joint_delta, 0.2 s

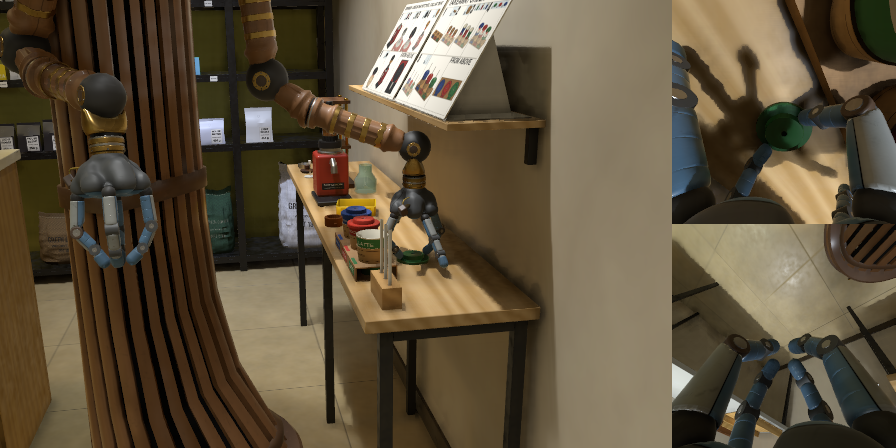R joints 8 -42 13 126 2 -70 -62, 257 -399 209, 20 -19 -96, 71 71 1, 25, tips 0 -22 179, 23 0 179, 0 23 179, -23 0 179. L joints 10 -1 10 72 0 -72 35, 470 385 18, 0 0 -100, -57 -82 0, 60, tips 0 40 170, 146 0 157, 0 -40 170, -146 0 158. Torso joints 740. Base. Camera 1163 -1161 578, -50 82 -27, 86 51 -2

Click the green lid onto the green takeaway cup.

R500500500500500500500501t500500500i501500500m500501500r500500500 L500503500488500511499489t500494493i500500501m500505493r500500501 B500500500
